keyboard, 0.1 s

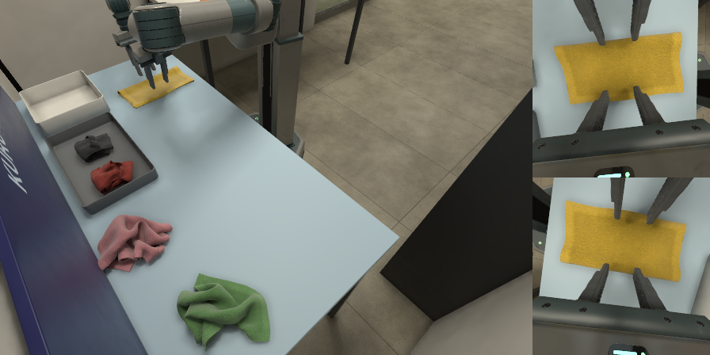R -507 707 1139, 14 98 -16, -72 -1 -70, 51. L -433 706 1051, -14 98 16, 71 -1 70, 51. Base. Camera 765, 0 79 62, 100 0 0

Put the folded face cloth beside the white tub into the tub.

R> f8 s1 L> f8 w1
